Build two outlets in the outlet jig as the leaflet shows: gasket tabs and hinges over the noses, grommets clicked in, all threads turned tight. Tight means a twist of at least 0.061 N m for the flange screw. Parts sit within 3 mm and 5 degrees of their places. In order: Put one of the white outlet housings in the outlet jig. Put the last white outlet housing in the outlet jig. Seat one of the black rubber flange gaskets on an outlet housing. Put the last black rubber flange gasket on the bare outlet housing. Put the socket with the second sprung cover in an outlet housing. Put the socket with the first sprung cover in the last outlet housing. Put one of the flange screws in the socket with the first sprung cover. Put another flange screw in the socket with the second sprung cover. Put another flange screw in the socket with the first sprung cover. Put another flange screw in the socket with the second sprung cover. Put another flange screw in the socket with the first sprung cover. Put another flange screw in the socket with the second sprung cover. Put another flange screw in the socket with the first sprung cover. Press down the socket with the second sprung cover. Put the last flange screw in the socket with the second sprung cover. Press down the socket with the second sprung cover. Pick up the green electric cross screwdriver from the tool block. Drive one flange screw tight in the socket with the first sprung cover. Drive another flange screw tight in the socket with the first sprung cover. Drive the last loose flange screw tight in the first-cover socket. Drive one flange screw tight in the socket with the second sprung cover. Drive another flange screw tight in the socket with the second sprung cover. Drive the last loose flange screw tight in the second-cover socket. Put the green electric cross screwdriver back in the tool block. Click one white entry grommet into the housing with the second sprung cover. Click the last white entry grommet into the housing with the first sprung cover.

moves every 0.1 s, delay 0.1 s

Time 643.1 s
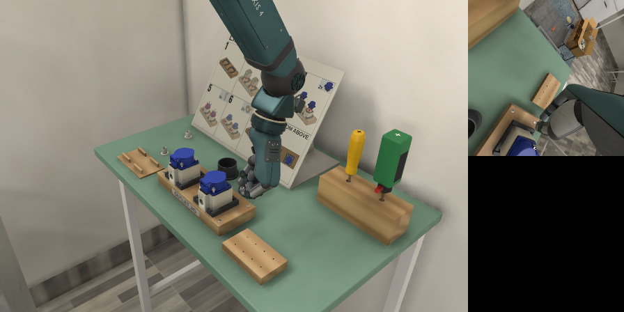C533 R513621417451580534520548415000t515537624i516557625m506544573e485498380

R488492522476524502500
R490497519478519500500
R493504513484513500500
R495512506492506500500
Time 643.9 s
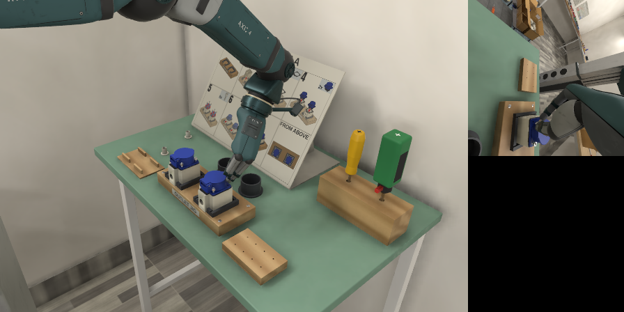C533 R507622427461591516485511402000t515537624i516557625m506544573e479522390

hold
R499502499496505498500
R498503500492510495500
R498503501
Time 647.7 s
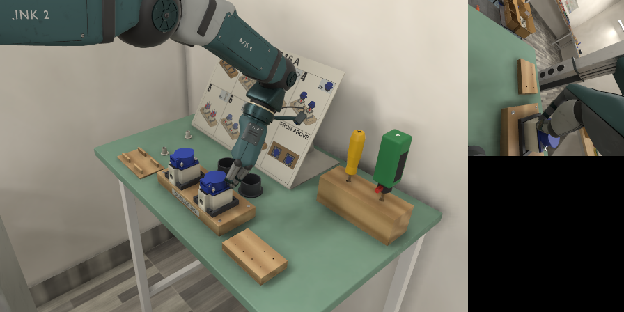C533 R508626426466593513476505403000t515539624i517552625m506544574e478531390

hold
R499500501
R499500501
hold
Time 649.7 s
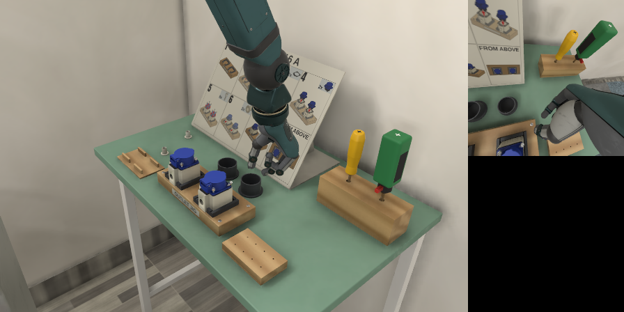C533 R522616425454587516589546502007t515531624i516563625m506544575e481486378

R504496501502465475500
R503496501500470476500
R502497501499475479500
R502498501498481483500
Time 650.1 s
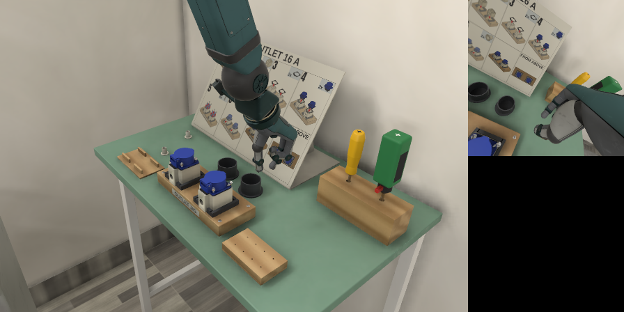C533 R525615425484599503584512553007t515531624i516563625m506544575e480483377

R501499501499489490500
hold
hold
R489502501501501502500t500493500i499507500
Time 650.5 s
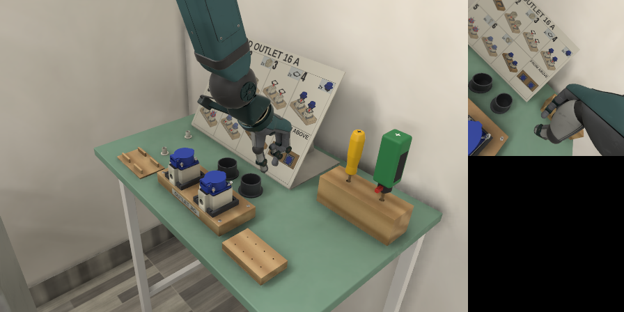C533 R527614425501600500574500567007t515531624i516563625m506544575e479482378

R477504502502502502500t500481500i499519500
R472504502503501502500t501475500i500525500
R472505503503501503500i500519500
R472505503503502503500t500489500
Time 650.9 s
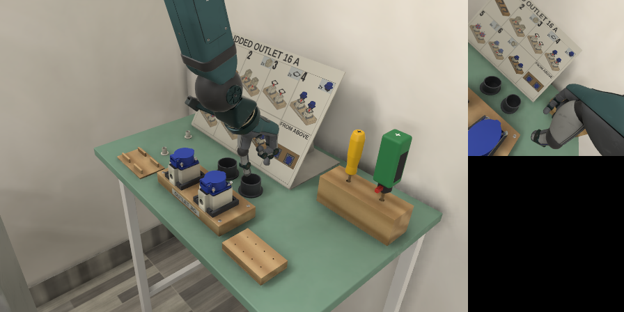C533 R519615426498600503575500566031t515516625i515579625m506544575e477481379

R472505503503501503500
R472505503503501503500
R473505503502501503500
R477504502502500503500
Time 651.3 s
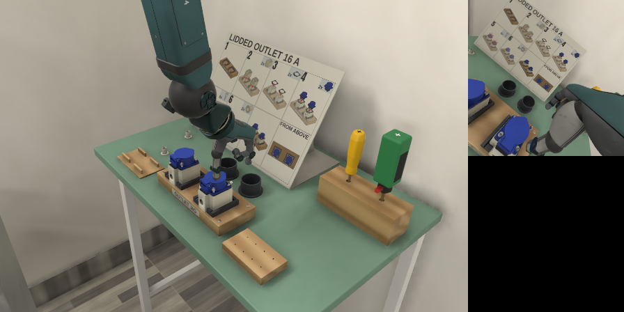C533 R506618427494600508576500565046t515505625i515588625m506544575e473481383

R482503502
R490501502501500501500
hold
R499500500
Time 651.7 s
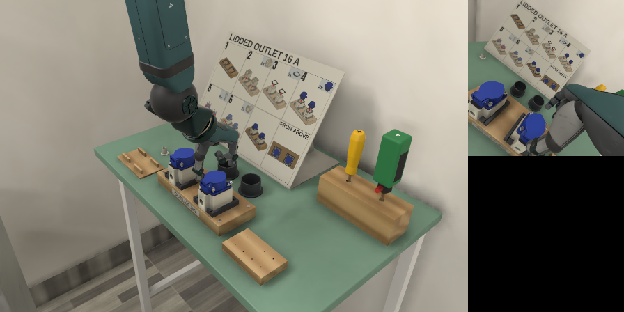C533 R499619427491599510576501565046t515505625i515588625m506544575e471481385

R499500500
hold
hold
R499509500501501500500
R498517500502502500500
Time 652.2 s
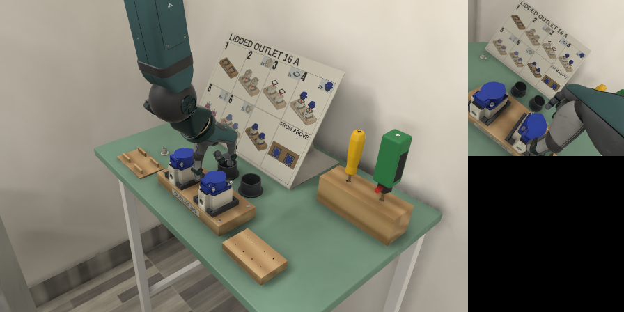C533 R498619427491599510576501565046t515505625i515588625m506544575e471481385

R499517500
R500514500
R500508499500500500500
hold
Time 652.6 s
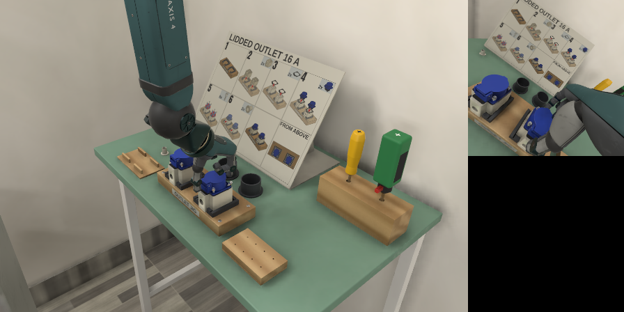C533 R498626427490599512577500564046t515505625i515588625m506544575e472488387

R500500500
hold
Rt500504500i500494500
hold
Ri500494500
Rt500503500i500495500
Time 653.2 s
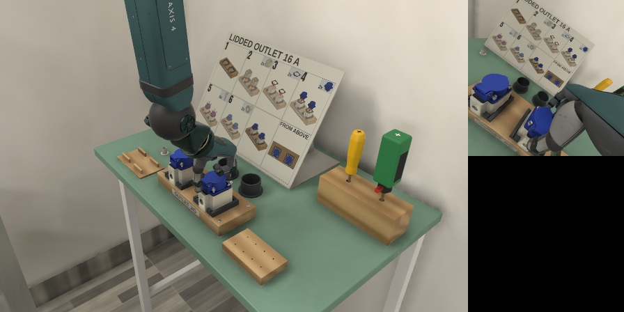C533 R498626427490599512577500564041t515508625i515583625m506544575e473488388

Rt500503500i500494500
Rt500503500i500495500
Rt500503500i500495500
Rt500503500i500495500
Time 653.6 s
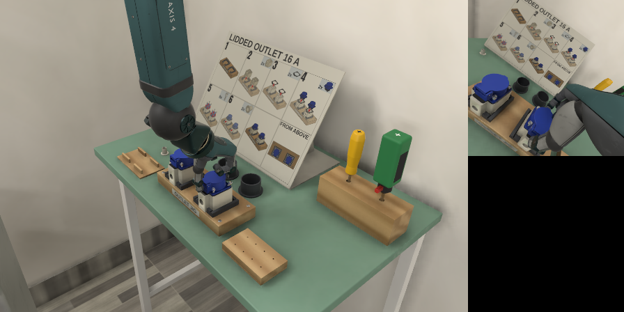C533 R498626427491599512577500564035t515511625i515578625m506544575e473488388

Rt500504500i500501500
Rt500501500i500498500m500500499
Rt501503500i501496500m500500497
Ri501494500
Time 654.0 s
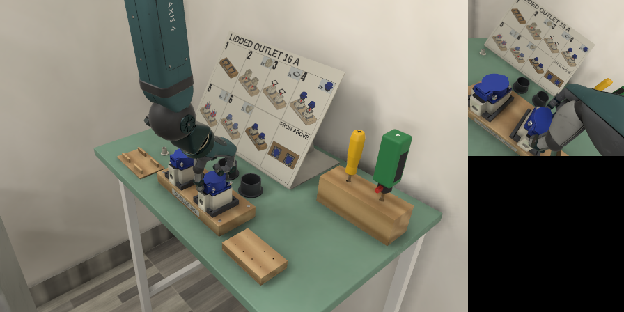C533 R498626427490599512577500564033t515512625i515577625m506544574e473488388

Rt500504500m500500497
Rm500500497
Rm500500497
hold
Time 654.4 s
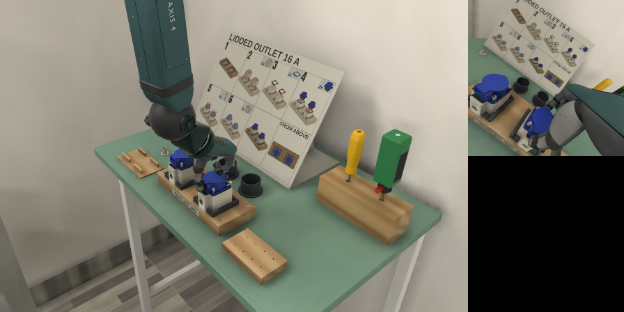C533 R498626427491599512577500564033t515512625i515576626m506544570e473488388

hold
hold
hold
R500500500
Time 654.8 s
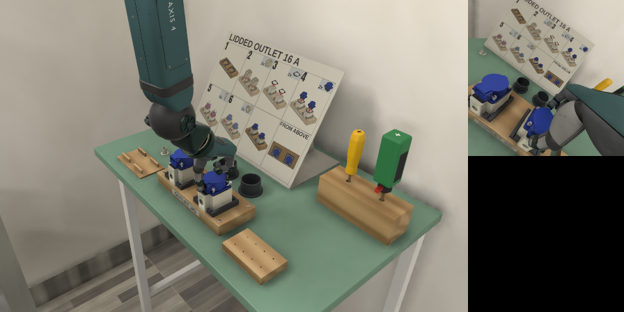C533 R498626427491599512577500564033t515512625i515576626m506544569e473488388

R501500500
R502500500
R502500501
hold
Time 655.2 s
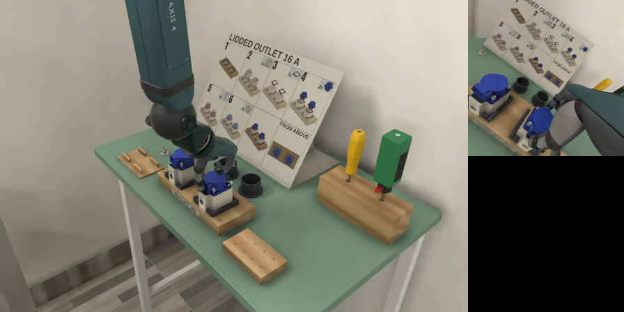C533 R498626427491599511577500563033t515512625i516576626m506544569e473488387

R501500500
hold
hold
hold
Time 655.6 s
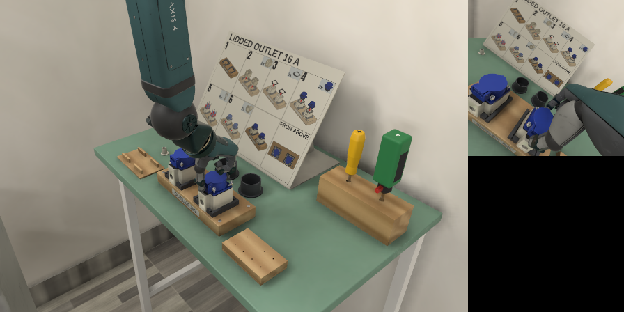C533 R499626428491599511577500563033t515512625i516576626m506544569e473488387

hold
hold
Rt501504499i500496499
hold
hold
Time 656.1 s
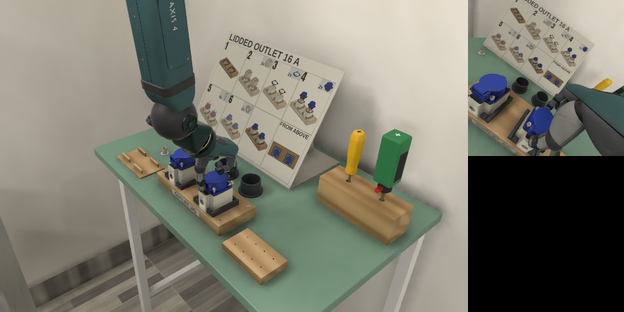C533 R499626428491599511577500563033t515512625i516576626m506544569e473488387

hold
Rt500502500i500498500
Rt500500501i500500501
Rt500498500i500502500
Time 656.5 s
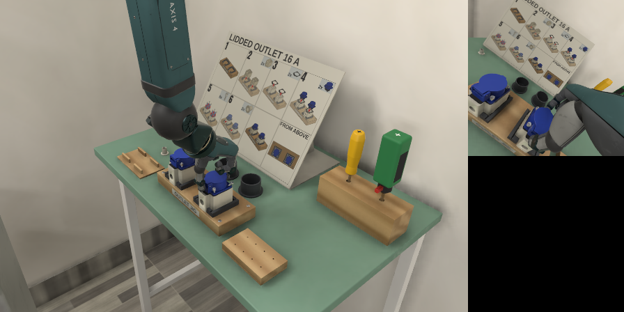C533 R499627428491599511577500563033t515512624i515576625m506544569e473489387

Rt500496500i500504500
Rt500495500i500508500m500500501
Rt500498500i500507500m500500503
Rt500501500m500500504
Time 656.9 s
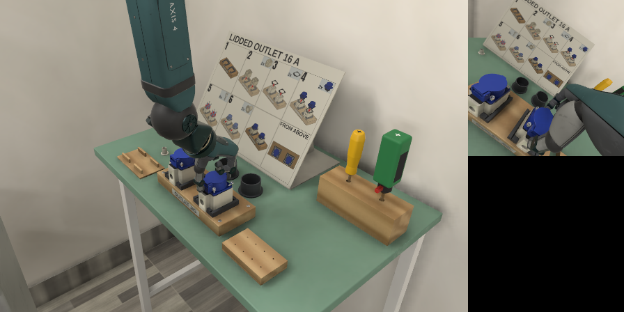C533 R499626428491599511577500563039t515508624i515580626m506544569e473488387

Rm500500504
hold
hold
R501493500500502502500m500500501
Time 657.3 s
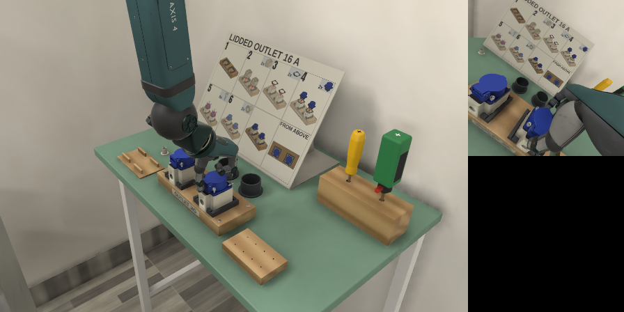C533 R499626428491599511577500563040t515509624i515584625m506544573e473488387

R502481500500505505500
R505479499499514512500
R509489498497526522500
R512497498495536528500
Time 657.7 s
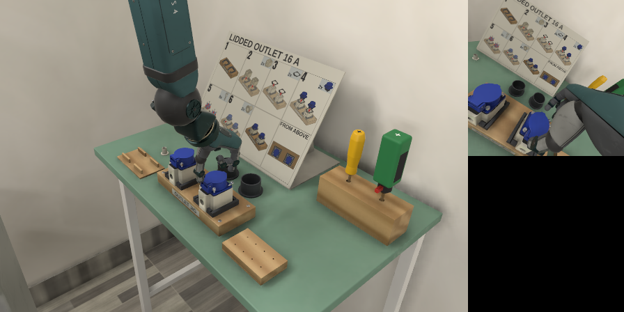C533 R499621427483598512583508555040t515509624i515584625m506544574e472482385

R513499497493541529500
R512499496491544527500
R511499496488545525500
R510498496485545522500
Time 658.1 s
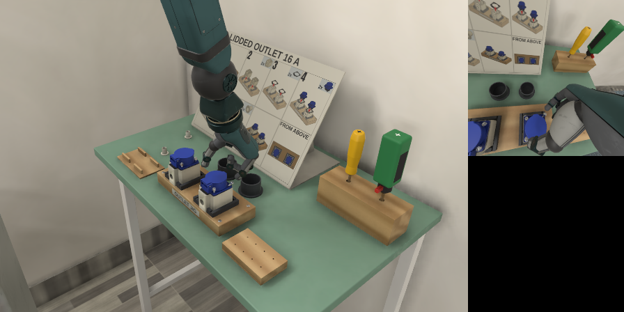C533 R503619427453585523587549497040t515509624i515584625m506544574e474483383

R509498496482546519500
R508498498478545516500
R507498499475543513500
R506498500474539509500
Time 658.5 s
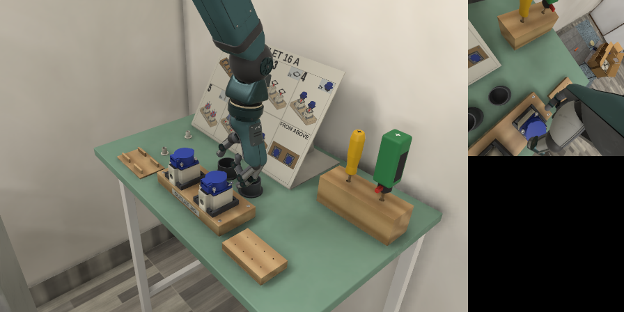C533 R507618426451580535545558432040t515509624i515584625m506544574e478491384

R505498501474534506500
R504498502476528504500
R503499502478523502500
R503500502482517501500
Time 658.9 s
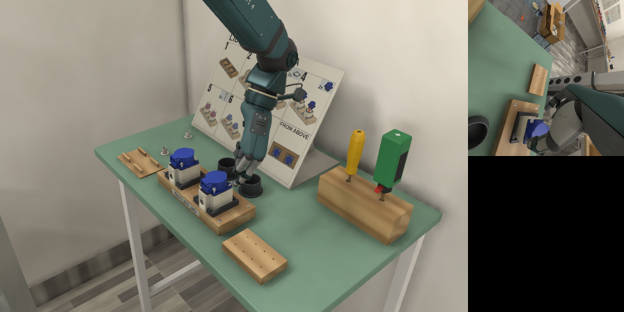C533 R511617426461588527495527404040t515509624i515584625m506544574e480508388

R502500501486513500500
R501500500491508500500
R500501500496503500500
hold
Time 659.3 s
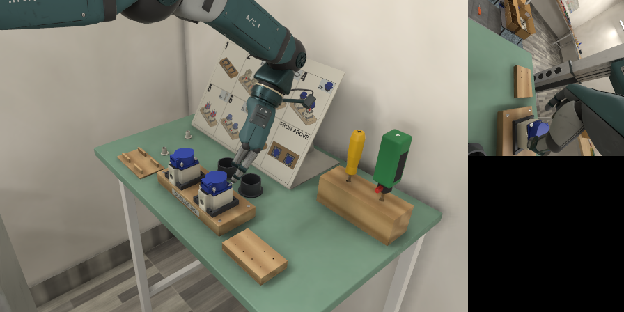C533 R512616426465593514475506403040t515509624i515584625m506544574e480523389

hold
hold
R500503499t500512500i500488500
R500505499
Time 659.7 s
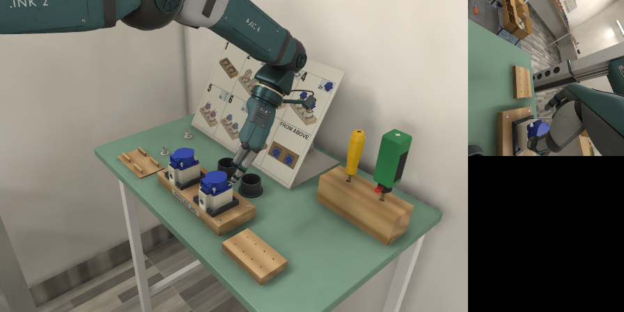C533 R512617426465593514474505403040t515509624i515584625m506544574e480525389

R500506500t500511500i500488500
R500506500t500509500i500487500
R500506500t500509500i500487500
R500506500t500509500i500494500
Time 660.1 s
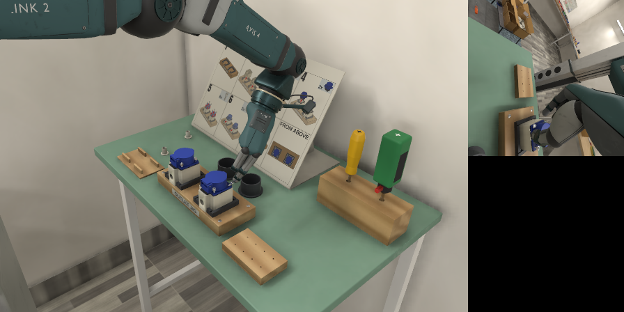C533 R512619426465593514475505403018t515523625i515568626m506544574e480527389

R499507500t500502499i500495499
R499506500t501515496i503483495m500500498
R500506500t500504500i500498500m499500500
R500506500t500502501m500500501
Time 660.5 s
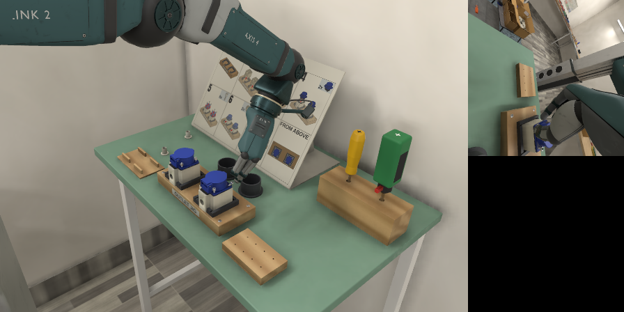C533 R511622426465593514475505403000t516534623i517554624m506544573e480530389

R499506500t499498501i499504501m500500501
R498505500t500499501i500503501
R498505500i500502500
R498505501
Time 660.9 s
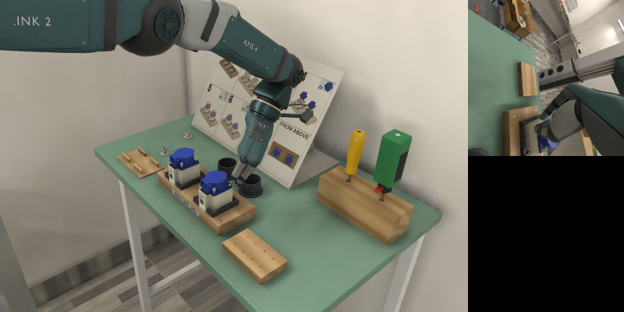C533 R511625426465593514475505403003t515533624i516559625m506544574e479533389

R498503501
R499501500
hold
hold
R499500501500500500500t500506500i500497501
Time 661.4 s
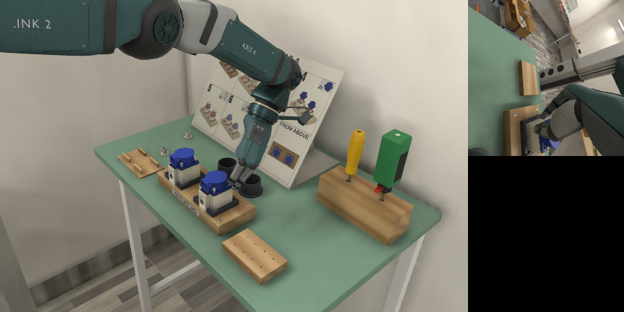C533 R510626426465593514475505403004t515533625i516560625m506544574e479534389

R497500501
R496500501t500506499i500495500
R497500501t500506499i501493499
R498500500500500500500t500505500i501493500
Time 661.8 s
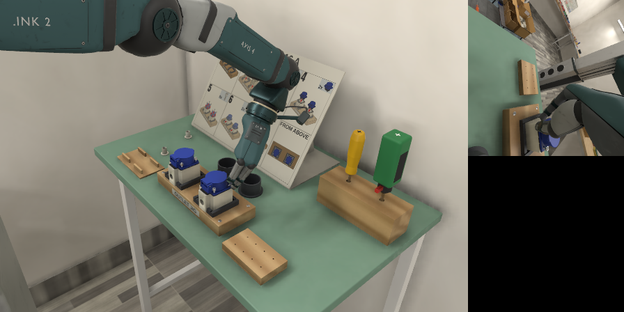C533 R509626427466593513475505403000t515538625i516557626m506544574e478533389

R498500500t500501500i500499500m500500499
R498500500t500501500i500499500
R498500501500500500500t500502499i500498499m500500499
R498500501m500500499
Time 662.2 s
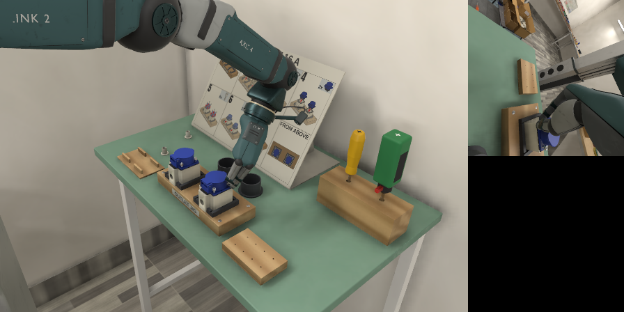C533 R509626427466593513475505403000t515541625i516554626m506544574e478532390

R498500501m500500499
R499499500500500500500i500498500
R499499500
hold
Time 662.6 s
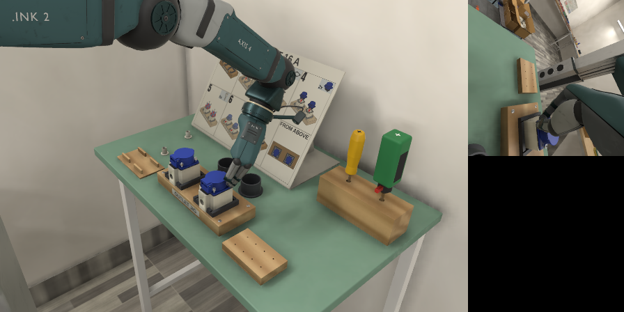C533 R508626427466593513476504403000t515541624i516553626m506544573e478531390

hold
hold
R503499499t500501500i500499500
R507497498t500496500i500503500m500500501
